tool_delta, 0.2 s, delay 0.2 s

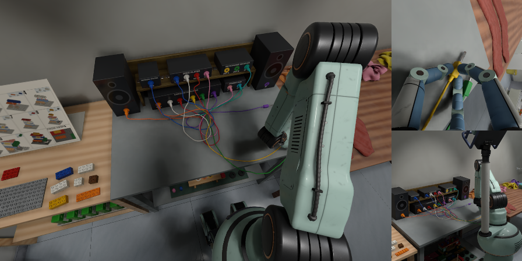R 462 696 392, 70 64 33, 65 -37 -66, 12, tips 0 -15 146, 9 5 147, -14 10 147. Base. Head -15 58. Camera 714, 0 85 53, 100 0 0

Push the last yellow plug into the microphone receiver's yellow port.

R512496482504502497488t500507497i491495494m510492494 E501500
